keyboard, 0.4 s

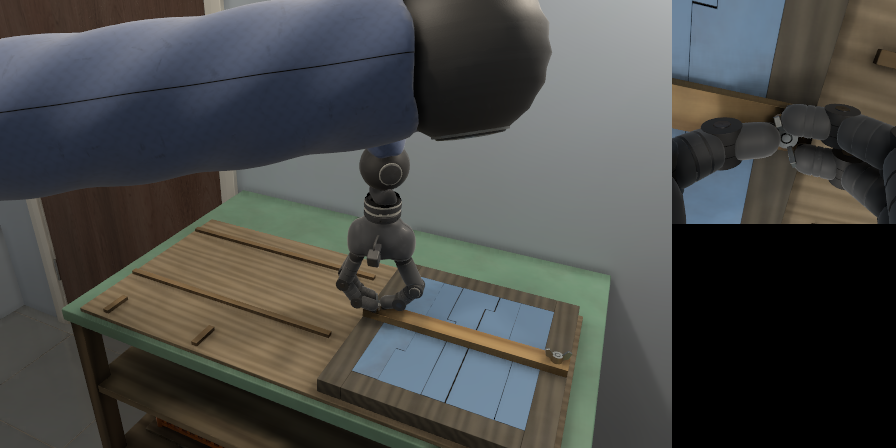R 82 593 811, 1 100 1, -96 1 29, 4, tips 0 -14 158, 15 8 159, -15 17 161. Base. Camera 648, 1 47 88, 100 -1 0

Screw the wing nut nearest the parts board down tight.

> z5 thumb 0 -17 10 index 0 11 5 middle 0 24 12
